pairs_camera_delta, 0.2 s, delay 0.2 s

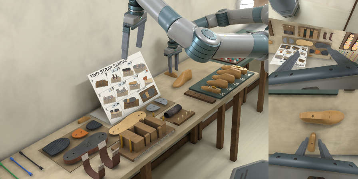R 269 -134 2323, 8 89 46, -78 34 -53, 45. L -9 -167 1445, -10 84 54, -44 45 -78, 128. Base. Camera 1001, -8 -89 -46

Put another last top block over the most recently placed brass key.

R: position x=+4 y=+31 z=+16 rotation rx=+0.1 ry=+0.0 rz=+0.0 | L: position x=+0 y=+0 z=+0 | base forward=+0 left=+0 turn_left=+0.0
